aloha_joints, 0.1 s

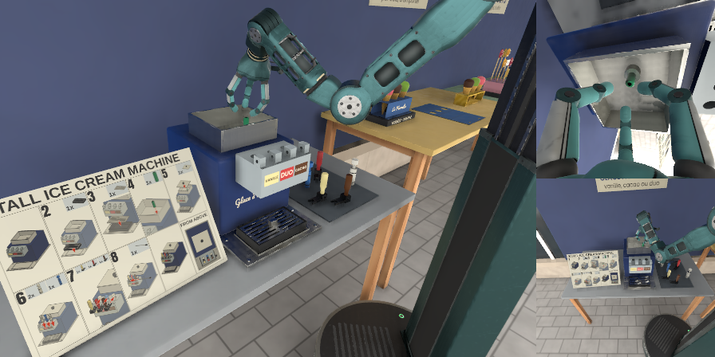R joints 14 32 99 -39 -99 -122, 555 -190 1041, 22 -8 -97, -8 99 -10, 41, tips 0 -29 152, 25 14 152, -25 14 152. Torso joints 750. Base. Camera 432 731 1312, 4 -88 -47, -100 -8 5
[0.237, 0.557, 1.730, -0.689, -1.735, -2.133, 0.28, 0.000, -0.029, 0.152, 0.025, 0.014, 0.152, -0.025, 0.014, 0.152, 0.750, 0.000, 0.000, 0.000]

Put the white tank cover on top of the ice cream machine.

[0.228, 0.610, 1.713, -0.671, -1.749, -2.150, 0.33, 0.000, -0.033, 0.153, 0.029, 0.016, 0.152, -0.028, 0.016, 0.152, 0.750, 0.000, 0.000, 0.000]
